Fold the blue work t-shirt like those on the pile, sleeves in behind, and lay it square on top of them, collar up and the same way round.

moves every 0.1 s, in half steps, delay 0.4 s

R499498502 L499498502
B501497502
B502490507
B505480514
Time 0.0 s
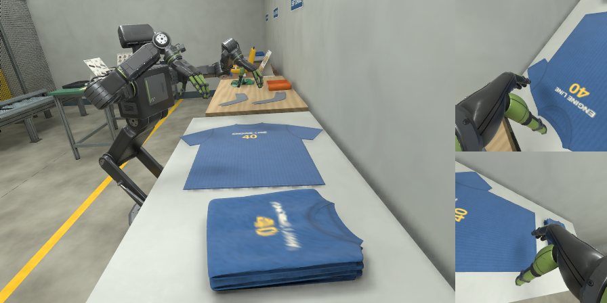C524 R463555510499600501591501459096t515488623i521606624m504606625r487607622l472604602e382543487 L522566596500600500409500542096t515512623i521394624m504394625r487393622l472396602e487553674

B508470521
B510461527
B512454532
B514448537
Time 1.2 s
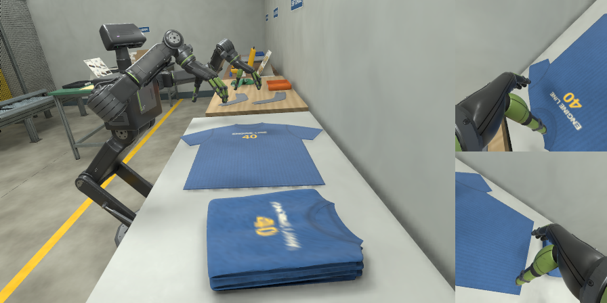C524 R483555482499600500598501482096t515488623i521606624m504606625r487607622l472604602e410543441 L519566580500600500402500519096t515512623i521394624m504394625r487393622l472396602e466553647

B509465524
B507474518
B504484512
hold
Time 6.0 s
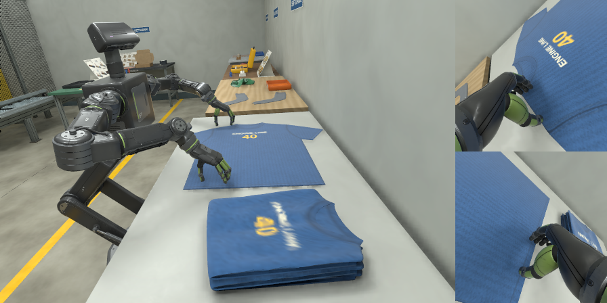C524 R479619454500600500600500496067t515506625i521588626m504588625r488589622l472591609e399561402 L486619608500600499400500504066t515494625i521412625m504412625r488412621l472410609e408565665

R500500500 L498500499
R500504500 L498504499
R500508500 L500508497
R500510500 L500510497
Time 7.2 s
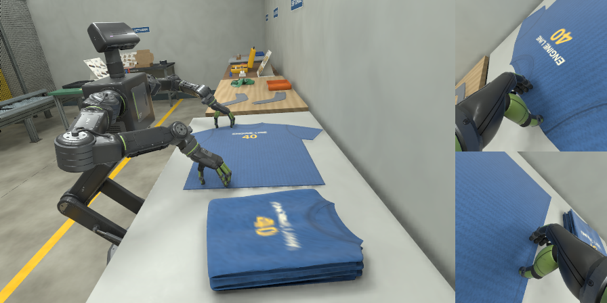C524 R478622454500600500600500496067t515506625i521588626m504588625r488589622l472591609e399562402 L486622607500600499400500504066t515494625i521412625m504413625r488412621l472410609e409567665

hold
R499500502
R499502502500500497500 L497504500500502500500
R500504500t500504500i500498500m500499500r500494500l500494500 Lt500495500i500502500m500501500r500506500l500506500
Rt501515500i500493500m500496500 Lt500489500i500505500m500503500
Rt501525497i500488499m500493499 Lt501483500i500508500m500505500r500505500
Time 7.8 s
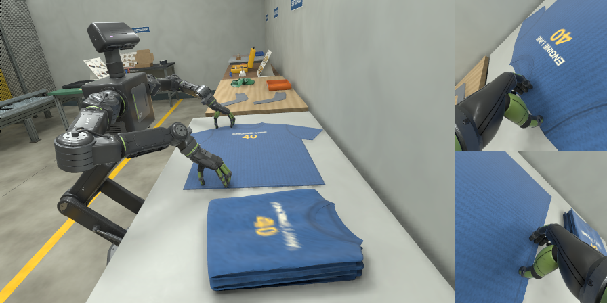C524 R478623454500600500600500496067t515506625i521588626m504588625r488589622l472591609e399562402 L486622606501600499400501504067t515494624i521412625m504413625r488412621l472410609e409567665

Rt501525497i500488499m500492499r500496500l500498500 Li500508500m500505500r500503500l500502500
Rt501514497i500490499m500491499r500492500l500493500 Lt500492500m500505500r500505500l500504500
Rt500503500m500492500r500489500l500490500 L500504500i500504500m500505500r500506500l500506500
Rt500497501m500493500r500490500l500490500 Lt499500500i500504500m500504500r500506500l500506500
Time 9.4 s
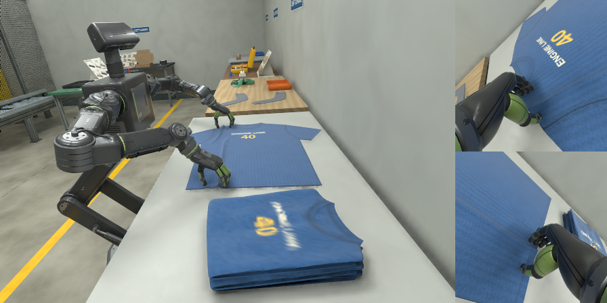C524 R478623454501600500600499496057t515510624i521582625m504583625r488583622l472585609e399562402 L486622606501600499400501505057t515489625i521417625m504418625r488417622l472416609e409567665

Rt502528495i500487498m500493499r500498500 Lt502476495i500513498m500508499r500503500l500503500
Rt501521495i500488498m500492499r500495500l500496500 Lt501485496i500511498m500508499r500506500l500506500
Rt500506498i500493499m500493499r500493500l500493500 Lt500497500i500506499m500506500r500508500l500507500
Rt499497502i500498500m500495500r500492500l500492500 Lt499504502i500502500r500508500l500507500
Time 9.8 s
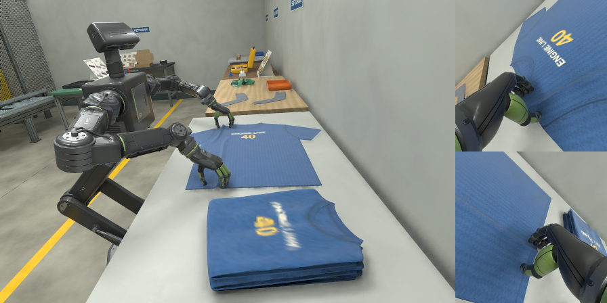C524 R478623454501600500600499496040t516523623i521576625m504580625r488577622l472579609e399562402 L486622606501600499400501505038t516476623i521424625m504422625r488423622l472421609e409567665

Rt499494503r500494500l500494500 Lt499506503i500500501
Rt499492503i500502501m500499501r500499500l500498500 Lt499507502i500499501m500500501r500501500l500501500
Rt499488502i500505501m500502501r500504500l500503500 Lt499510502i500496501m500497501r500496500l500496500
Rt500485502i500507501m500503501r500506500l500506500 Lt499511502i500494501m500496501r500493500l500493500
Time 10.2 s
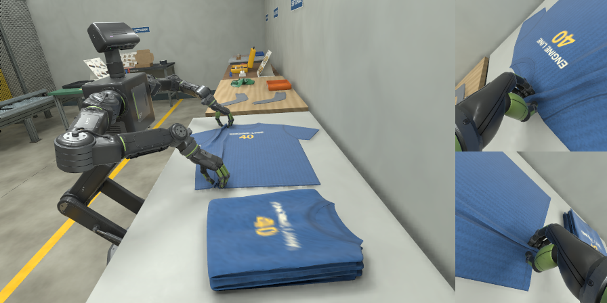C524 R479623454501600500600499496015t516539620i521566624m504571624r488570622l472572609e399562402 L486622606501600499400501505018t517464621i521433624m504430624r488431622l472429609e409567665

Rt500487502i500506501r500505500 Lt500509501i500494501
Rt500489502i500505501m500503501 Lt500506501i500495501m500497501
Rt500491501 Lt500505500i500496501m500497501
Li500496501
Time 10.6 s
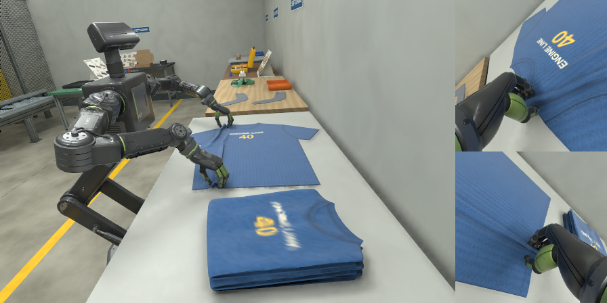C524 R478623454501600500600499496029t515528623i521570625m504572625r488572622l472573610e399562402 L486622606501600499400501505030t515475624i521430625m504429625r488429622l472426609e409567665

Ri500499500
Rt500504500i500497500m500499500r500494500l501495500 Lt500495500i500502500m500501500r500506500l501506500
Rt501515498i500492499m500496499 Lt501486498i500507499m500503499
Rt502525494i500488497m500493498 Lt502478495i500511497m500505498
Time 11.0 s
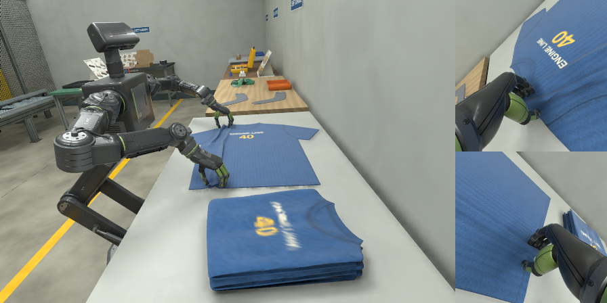C524 R478623454501600500600499496041t515519624i521575626m504574626r488574622l472576609e399562402 L486622606501600499400501505040t515481624i521427626m504426625r488426622l472424609e409567665

Rt502524493i500488497m500492498r500497500l500497500 Lt502480495i500512498m500506499r500503500l500503500
Rt502518494i500490497m500493498r500496500l500496500 Lt501484495i500510498m500506499r500503500l500503500
Rt500507499i500494499m500495500r500496500l500496500 Lt500492498m500505500r500504500l500504500
Rm500496500r500496500l500496500 Lt500497500i500505499m500504500r500505500l500505500
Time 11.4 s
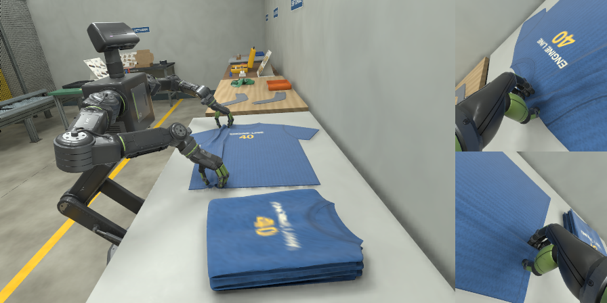C524 R478623454501600500600499496021t516532622i521566624m504571624r488569622l473571609e399562402 L486622606501600499400501505022t516468622i521433624m504429624r488432622l473429609e409567665

Ri499494499m500496500r500496500l500496500 Lm500503500r500504500l500504500
Rt501507497i499492498m500495499r500496500l500496500 Lt500496499i500507499m500503500r500504500l500504500
Rt501508497i499491498m500495499r500497500l500497500 Lt500492497i499508498m500504500l500503500
Rt502512495i500489497m500495499r500498500l500498500 Lt501489495i499511497m500505499r500503500l500503500
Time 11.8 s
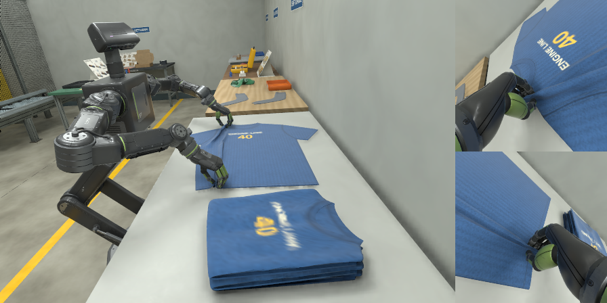C524 R479623454501600500600499496005t517544620i521562624m504565624r488564622l473566610e399562402 L486623606501600499400501505004t517456619i521439624m504436623r488436622l473434609e409567665

Rt503517492i500486495m500493498r500498500l500498500 Lt501483492i499514495m500507498
Rt503518491i500486495m500493498r500498500l500498500 Lt502482491i500515495r500502500l500502500
Rt503519491i499485495m500493498r500498500l500498500 Lt502481491m500506498r500502500l500502500
Rm500492498r500498500l500498500 Lt502481491i500516494m500506498r500502500l500502500
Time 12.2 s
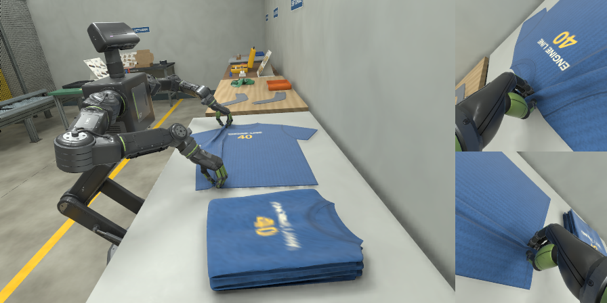C524 R479623454501600500600499496002t516544620i521560624m504562624r488560622l473562610e399562402 L486622606501600499400501505001t517456620i520440624m504439624r488440622l472439609e409567665

Rt503520490i499484494m500492497r500498500l500498500 Lt501480490i499517494r500502500
Rt503521490i499483494m501491497r500498500l500498500 Lm500507498r500502500l500502500
Lt501479490
Ri499482493r500498500l500498500 Li499518493m501507497r500502500
Rt503522489m500491496 Lt501478489i499519493m501508497r500502500l500501500
Ll500501500
Ri500481493 Lr500502499l500501500
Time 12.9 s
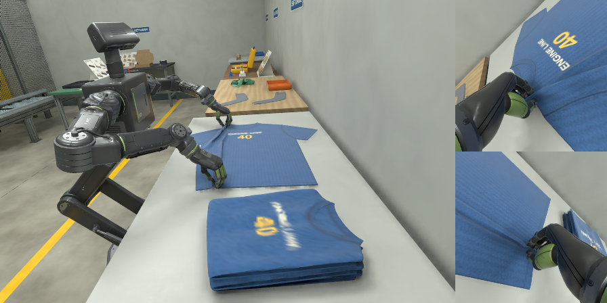C524 R478623454502600500600498496001t516544621i520560625m505560625r488555622l472557610e399562402 L486622606501600499400501505000t518456621i522440625m504442624r488444622l472443609e409567665

Rm500490496 Lt501477488r500502499l500501500
Rr500499500l500499500 Li497519492m500508496
Rt502523488 Ll500501500
Rr500498500
Ri497481492m501490496 Li499520492
hold
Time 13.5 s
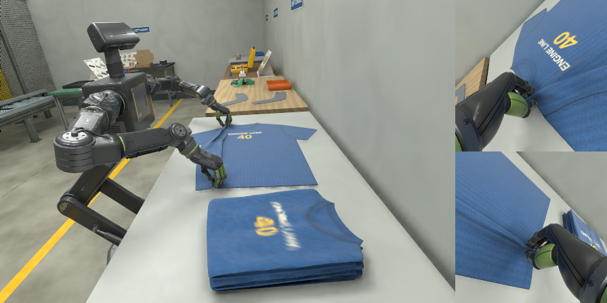C524 R478623454502600500600498496000t517544621i523559626m504559625r488555622l472556610e399562402 L486622606501600499400501505000t518456621i522440626m504442625r487446622l472444609e409567665

hold
Rt503524488
hold
Rl500499500
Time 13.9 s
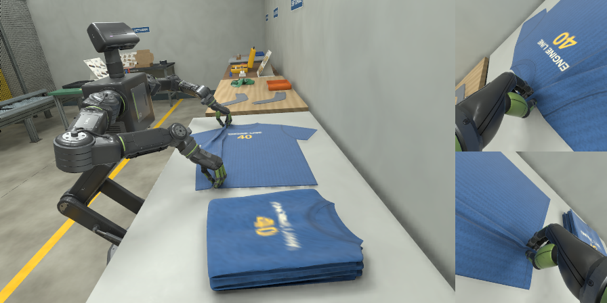C524 R478623454502600500600498496000t516544621i521560626m504559625r488553622l472555610e399562402 L486622606501600499400501505000t517456621i520440626m504443624r488446622l472445609e409567665

R500500500i500480492 L500502503
R500492500 L500494503
R502484501 L502486501
R504474501m500489496 L503476500501498498500
R506470499 L504470501
R506466499 L506466499e503488503
R508462499501500498500t502525487m501489495r500499499l500499500 L508462499r500501500
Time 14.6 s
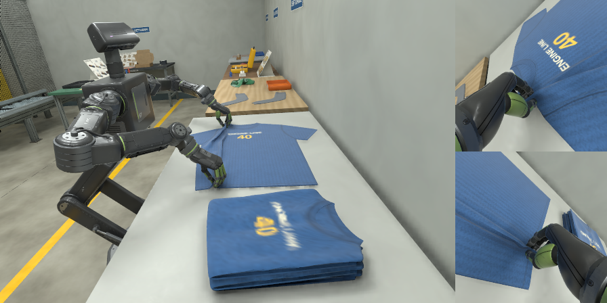C524 R479621454501600500600499496000t517544621i522560626m504559625r488553622l472554609e399562402 L486621606501600499400501505000t517456621i520440626m504443624r488446622l472445609e409567665

R508462499500500497500i497479492 L511460499500500497500t502477488
R511460499500500497500 L513460500
R517458498500500497500 L517460501500500497500r500501500
R523456498500500497500r500499500e513490500 L523456501501500496500
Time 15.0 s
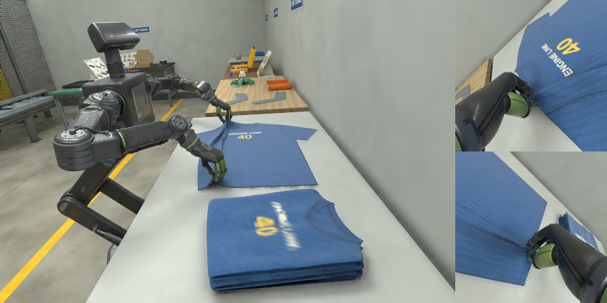C524 R480614454502600500600498496000t517544622i522560626m504559626r488553622l472554610e399561402 L487614606501600500400501504000t517456621i520440626m504443624r488446622l472445609e410565665

R527456499501500496500e516490503 L527456499501500496500
R531454497499500494500e522492505 L531454500498500496500
R534454497 L536454501498500496500
R537454496500500497500 L538454500501500496500
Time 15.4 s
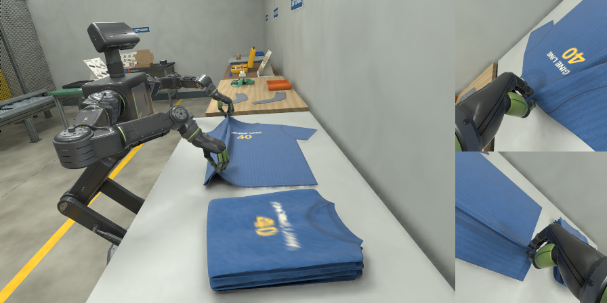C524 R484606454504600500600496496000t515544622i517560626m504558626r488552621l472553609e401559402 L491605606504600500400504505000t517455621i520440626m504443624r487447622l472445609e413564664

R542454496499502494500 L541454500499500494500
R542456496499502494500 L541456500499500494500
R541456497499500494500 L541456500499500494500
R541456497499500494500 L541456497499500494500
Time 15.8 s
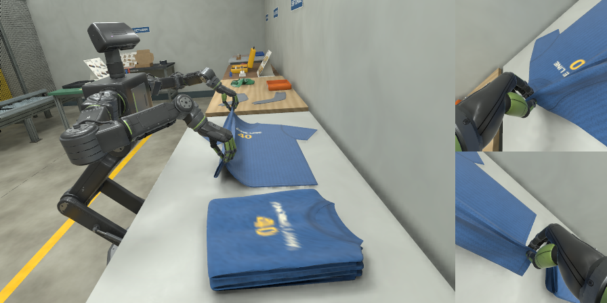C524 R492596453507600500600493496000t515544622i517560626m504558626r488551621l472553609e407558404 L499596606507600500400507505000t517455621i520440626m504443624r487447622l472445609e419565662

R541456497499500494500 L541458497501500496500e536488481
R541458497499500494500 L540460499501500496500
R541460497499500494500 L542460499499500494500
R541462497 L542460499499500494500
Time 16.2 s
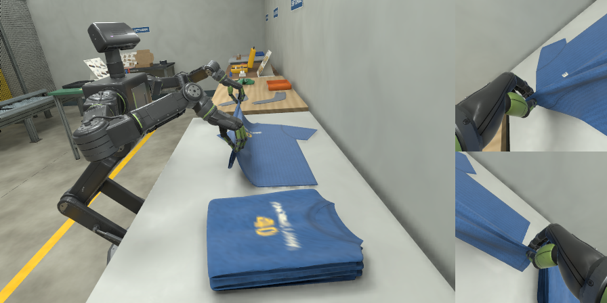C524 R502587453510599499599490495000t515544622i517560626m504558626r488551621l472553609e414557406 L509586606511599499401511505000t517455621i520440626m504443624r487447622l472445609e426565658

R542462499499500494500 L542462499499498494500
R542464499 L542464499501498496500m501508497
R541464497499500494500 L542466499501500496500
R541468497 L541468497499500494500
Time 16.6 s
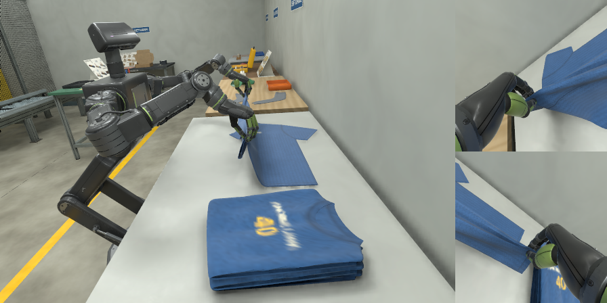C524 R512579452513599499599487496000t515544622i517560626m504558626r488551621l472553609e421555410 L519578605513599499401513505000t517455621i520440626m504443624r487447622l472445609e434562654

R540470499501500496500 L540470499
R538472498 L538472500501500496500
R537474496498502496500 L537472499501500496500
R535474498498502496500 L535476498501500496500
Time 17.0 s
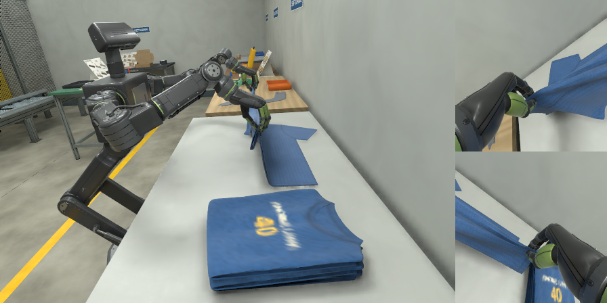C524 R522572452516599499599484496000t515544622i517560626m504558626r488551621l472553609e428553414 L529571605516599499401516505000t517455621i520440626m505443625r487447622l472445609e441560648

R531478500499500494500 L533478498
R528480500 L528480500500500497500
R525482497 L525482497498500496500
R523484498500500497500 L521486499
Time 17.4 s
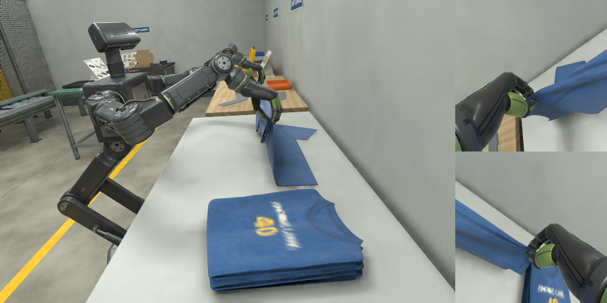C524 R530566451518598499598482495000t515544622i517560626m504558626r488551621l472553609e434551419 L538566605518598499402518505000t517455621i520440626m505443625r487447622l472445609e447558643

R518488500 L518488500500498497500
R513490500 L513488500
L506494499501500498500
hold
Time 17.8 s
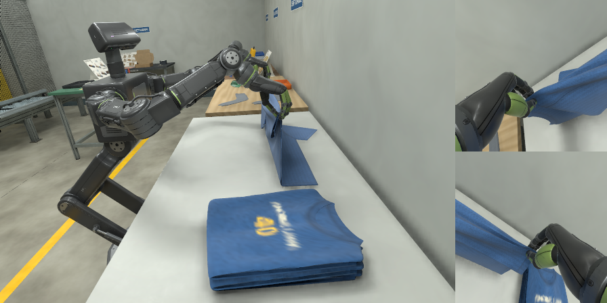C524 R537563451520598499598480496000t515544622i517560626m504558626r488551621l472553609e439549422 L544563604520598498402520505000t517455621i520440626m505443625r487447622l472445609e451556638

hold
hold
hold
hold
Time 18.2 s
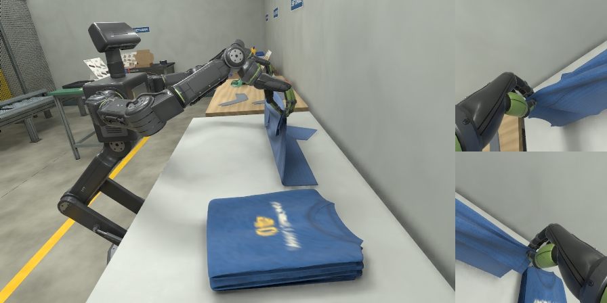C524 R539562451521598499598479496000t515544622i517560626m504558626r488551621l472553609e440549424 L546562604521598499402521504000t517455621i520440626m505443625r487447622l472445609e452555637

R496498499 L496496502
hold
hold
L497498500
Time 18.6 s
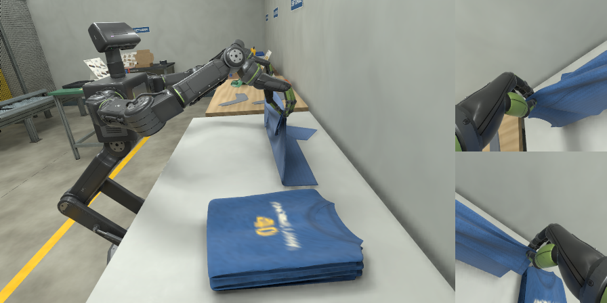C524 R539562451521598499598479496000t515544622i517560626m504558626r488551621l472553609e440549424 L546562604521598499402521504000t517455621i520440626m505443625r487447622l472445609e452555637

L497498500
hold
hold
hold
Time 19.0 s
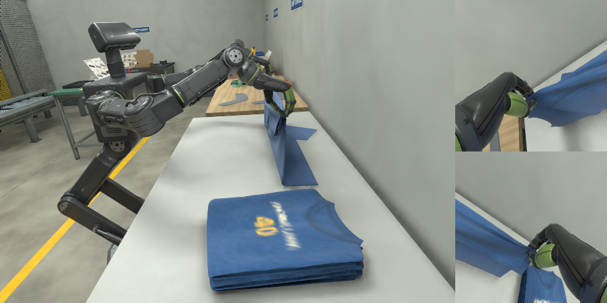C524 R538562451521598499598479496000t515544622i517560626m504558626r488551621l472553609e440549423 L546562604521598499402521504000t517455621i520440626m505443625r487447622l472445609e452555637

hold
hold
hold
hold
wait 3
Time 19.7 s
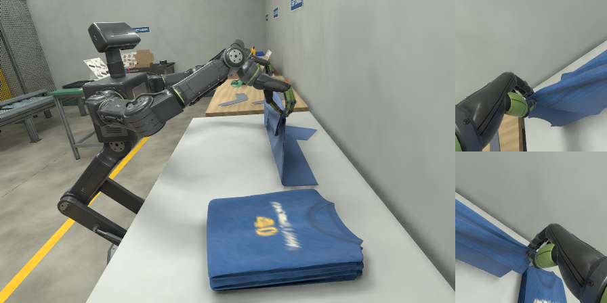C524 R538562451521598499598479496000t515544622i517560626m504558626r488551621l472553609e440549423 L546562604521598499402521504000t517455621i520440626m505443625r487447622l472445609e452555637

hold
hold
hold
hold
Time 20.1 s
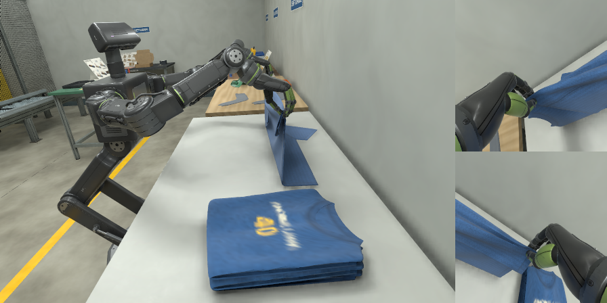C524 R538562451521598499598479496000t515544622i517560626m504558626r488551621l472553609e440549423 L546562604521598499402521504000t517455621i520440626m505443625r487447622l472445609e452555637

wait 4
Re508514506
Re514530511
Re519534515
Re519536518 Le503500500
Re519534521
Re516534521
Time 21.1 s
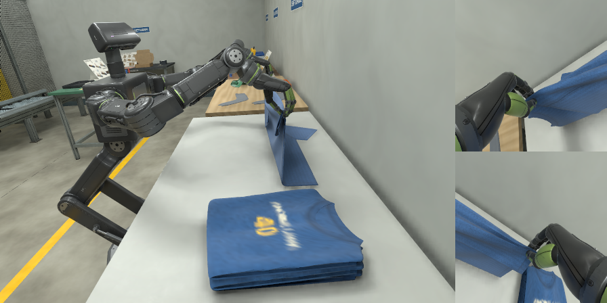C524 R538562451521598499598479496000t515544622i517560626m504558626r488551621l472553609e441552424 L546562604521598499402521504000t517455621i520440626m505443625r487447622l472445609e452555637

Re518534525
Re522536531
Re520530529
R496502499 L496502499
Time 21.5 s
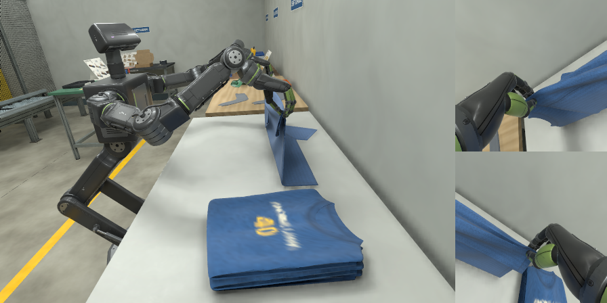C524 R539562451521598499598479496000t515544622i517560626m504558626r488551621l472553609e444559428 L546562604521598499402521504000t517455621i520440626m505443625r487447622l472445609e451555637

R493510499 L493510499
R490516500500500497500 L489518501500500497500
R489520501 L489520501
R487522500500500497500e484514485 L487520500500500497500
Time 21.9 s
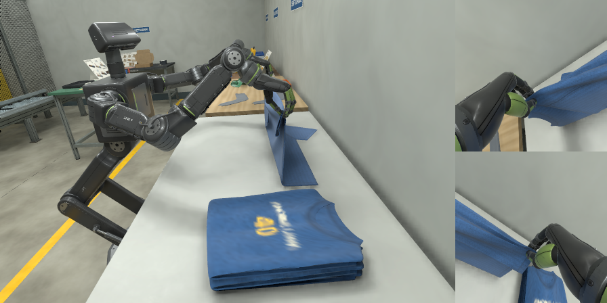C524 R539562451521598499598479496000t515544622i517560626m504558626r488551621l472553609e447566433 L546562604521598499402521504000t517455621i520440626m505443625r487447622l472445609e451555637

R487522500 L487520500
R484520500500500497500 L484520500500500497500
R483520502 L483522502
R480520499500500497500 L480520502500500497500
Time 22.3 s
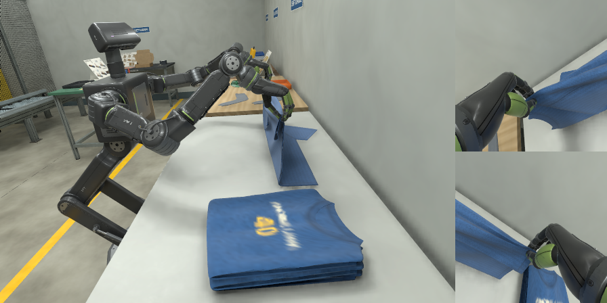C524 R537566451522597499597478496000t515544622i517560626m504558626r488551621l472553609e444569430 L544566604522598499403522504000t517455621i520440626m505443625r487447622l472445609e449558640

R477520499500500497500 L476520501500500497500
R473518501501500496500 L473518501500500497500t502477488i500521492
R470516502501500496500 L470516502501500496500
R467516502498500496500 L467516502499500494500r500501500l500501500
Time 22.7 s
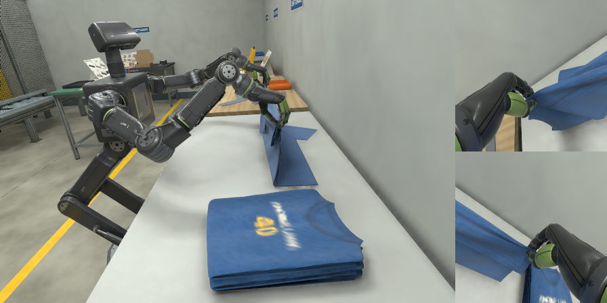C524 R534572451524597499597476496000t515544622i517560626m504558626r488551621l472553609e440573426 L541571605524597499403524504000t517455621i520440626m505443625r487447622l472445609e445562644

R465516502498500496500 L463514501t502476488
R460516501501500496500 L462516502500500497500
R460516501501500496500 L462518502501500496500m500509496
R462518502500500497500 L460518501499500494500
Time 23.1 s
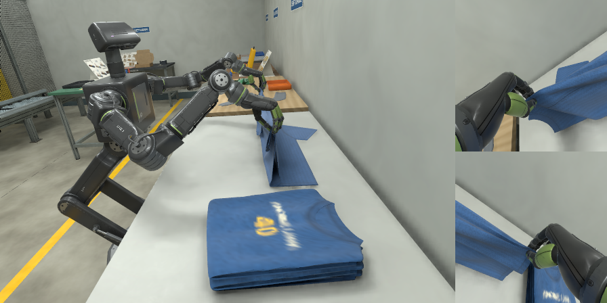C524 R528576451527596499596473496000t515544622i517560626m504558626r488551621l472553609e434577422 L536576605527596499404527504000t517456621i519440626m505443625r487447622l472445609e440565649

R463520501500500497500 L462518502
R463522501501500496500e464516484 L463522504500500497500t502476487
R465522502501500496500 L465522502500500497500i501522491e468498520
R465524502500500497500t504525487 L463522501500500497500
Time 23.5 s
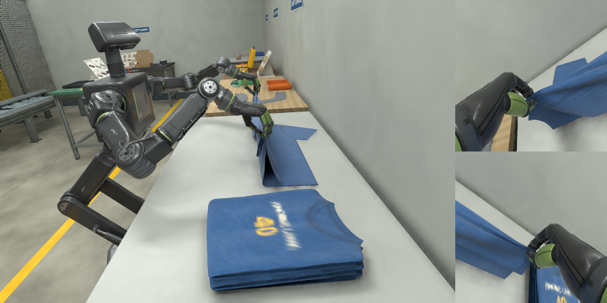C524 R521580452530595498595469496000t515544622i517560626m504558626r488551621l472553609e426580417 L528580605530595499405530504000t517455622i519440626m504443625r487448622l472446609e433567654

R463522501498500496500 L463522501498500496500r500501500
R463524501500500497500 L463526501499500494500i493520492l501501500
R465524502501500496500i503478491 L465524502t499475487
R465526502 L465526502500502497500
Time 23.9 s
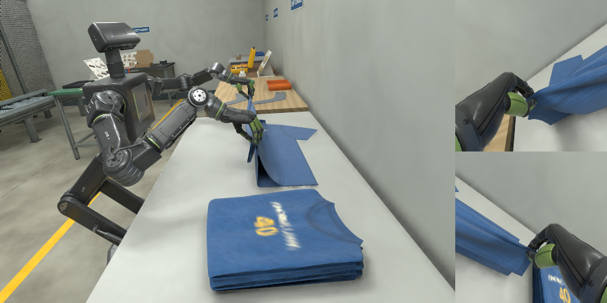C524 R513585452533594498594467496000t515544622i517560626m504558626r488551621l472553609e417582413 L520585606533594499406533504000t519456622i525441626m504443625r487448622l472446609e425567659

R465526502500500497500 L465526502500502497500i496521491
R466526501498500496500 L465526502500500497500i497522491
R466526501499500494500e458500489 L465524502501500496500t502475487
R465526502e458504491 L463524501501500496500m500509496
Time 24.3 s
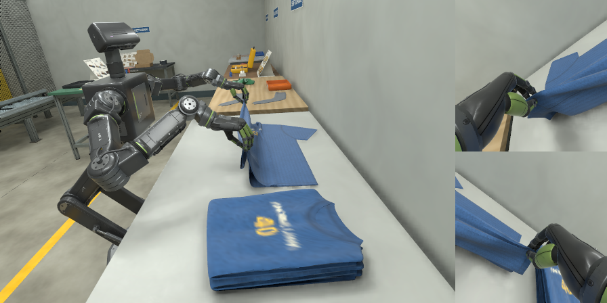C524 R505591453536593498593464496000t516545622i519560626m504558626r488551621l472553609e408582409 L513590606536593498407536504000t518456622i523440627m504443625r487449622l473447609e417567662

R465526502500500497500t503525487 L465526502500500497500
R466524501500500497500 L467526502498500496500
R467526502501500496500m500489495 L467526502
R469526500501500496500 L467526502501500496500m501510496
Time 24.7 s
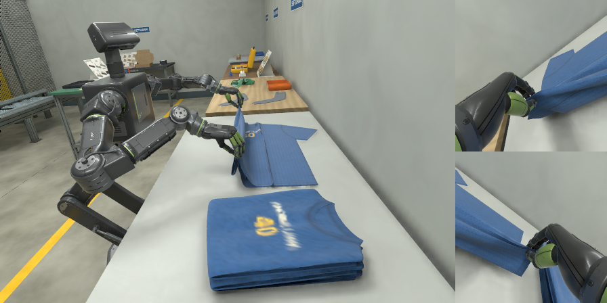C524 R498597453539592498592461496000t516545622i520560626m504558626r488551621l472553609e399582407 L506596606539592498408539505000t518455622i522440627m504443625r487449622l473447609e410566665

R469524500500500497500l500499500 L469526500501500496500
R470524502500500497500 L469524500500500497500r500501500
R471524507500498497500e465524505 L470524502500500497500l500501500
R471524504500498497500e452582528 L470524502500500497500
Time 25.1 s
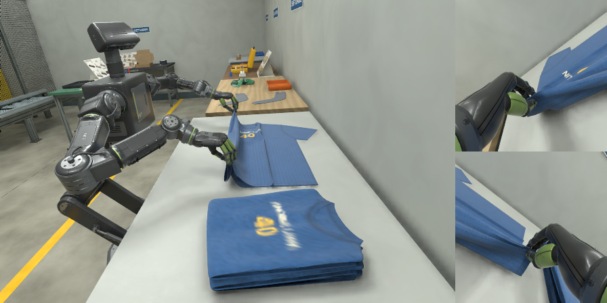C524 R491603453542591498591458496000t516545622i520560626m504558626r488551621l472553609e390578404 L498602606541591498409541504000t517455622i522440627m503443625r487449622l473447609e404563667

R470524499500502497500t503525487e443608544 L470522502500500497500
R471522497500502497500e444602555 L473520501500500497500
R473522498e447588558 L473520501
R474520500498500499500e453572557 L475520503500500497500
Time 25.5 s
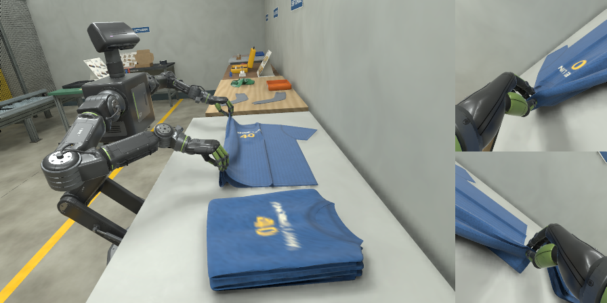C524 R485608454544590499590456497000t516545622i520560626m503558626r488551621l472553609e382583406 L492608607544590498410544504000t517456622i522440627m504444625r487449622l473448609e400561668

R476518501e457558553 L475518503
R477518502500500497500e459544550 L476518501
R477518502e460534545 L479516501
R479516501e465524536 L482516500501500498500
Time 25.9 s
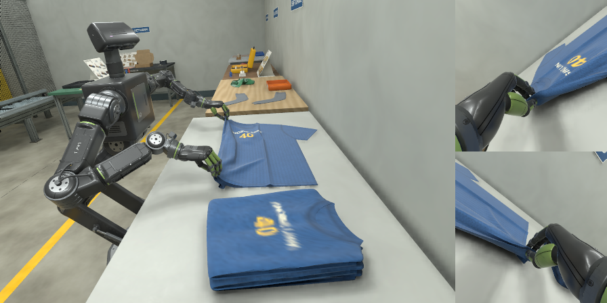C524 R479613454546589498589454496000t516545622i520560626m503558626r488551621l472552609e371603418 L486613607546589497411546504000t517456622i522440627m504444625r487449622l473448609e397559668

R482514500e470516530 L482514500
R484514500e474512525 L482512500
R484512500e475508521 L484510500
R488508498 L490508500
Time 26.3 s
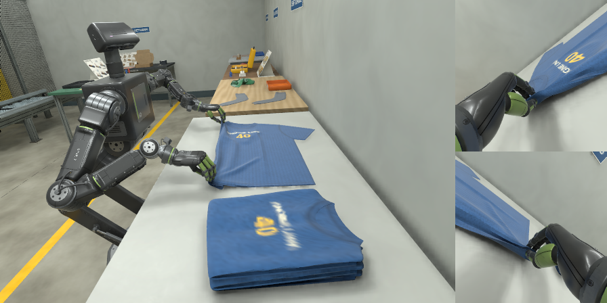C524 R473617454547588498588453496000t516545622i520560626m503558626r488551621l472552609e362610427 L481616607547588497412547504000t517456622i522440627m504444625r487449622l473448609e395558668

hold
L500500500
hold
hold
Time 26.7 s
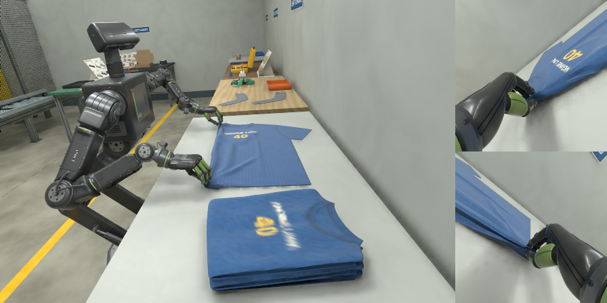C524 R470620454547588498588453496000t516545622i520560626m503558626r488551621l472552609e357612432 L477619607547588498412547504000t517456622i522440627m504444625r487449622l473448609e394557668

hold
R503500500
R504502501 L506500499
hold
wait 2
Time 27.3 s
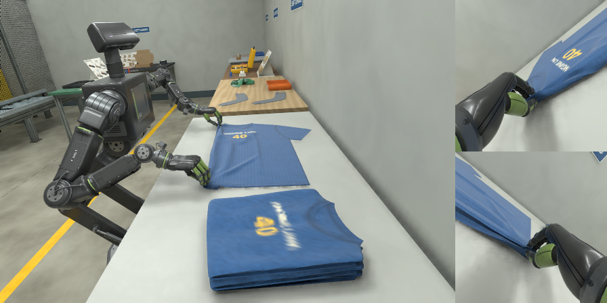C524 R469620454547588498588453496000t516545622i520560626m503558626r488551621l472552609e357612432 L477620607547588498412547504000t517456622i522440627m504444625r487449622l473448609e394557668

hold
R501500498499500502500 L501500498500500503500
R501500498499500504500t502518491i500482493m501491496r500502500l500502500 L500500500499500504500t501481491i498518493m501507497r500499499l499498500
R500498500501500506500t500503499i500491497m501497498r500506500l500505500 L500498500499500504500t499496499i498508497m501501499r500494500l500494500
Rt499489502i500500499m501503499r500510500l500508500 L498498499501500506500t498510502i498499499m500496500r500493500l500491500
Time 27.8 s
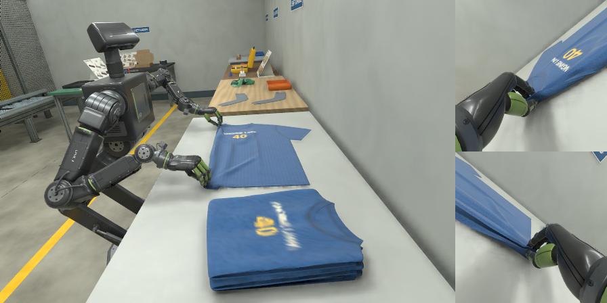C524 R470620454547588498588453496000t516545622i520560626m503558626r488551621l472552609e357612432 L477620607547588498412547504000t517456622i522440627m504444625r487449622l473448609e395557668

R498500499500500503500t498486503i500503499m500504499l500510500 Lt497513502i498497499m500494500r500492499
R498500499501500506500t498487502i500504499m500504499r500506500l500506500 L500500500502500504500t498513502r500493500l500493500
R498498499501500508500t499491501i500505500m500505500r500506500l501507500 L499498502501500506500t499509501i500495500m500495500r500492500l500493500
R500498500501500508500t500495500i500505500m500504500r500506500l501506500 L498498499499500507500t500505500i500495500m500496500r500494500l500493500
